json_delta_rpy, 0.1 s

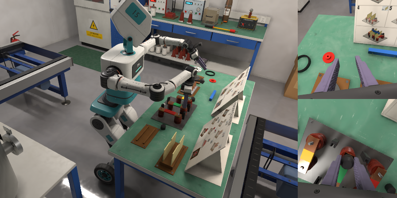R 497 11 70, 0 0 -100, 15 -99 0, 32. L 555 502 154, 68 12 -72, 17 -98 0, 44. Base. Camera 627 -1262 938, -25 79 -56, 94 33 6

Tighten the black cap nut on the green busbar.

{"right": {"rotation": {"roll": 0.0, "pitch": 0.0, "yaw": -11.7}, "grip": 0.01}}
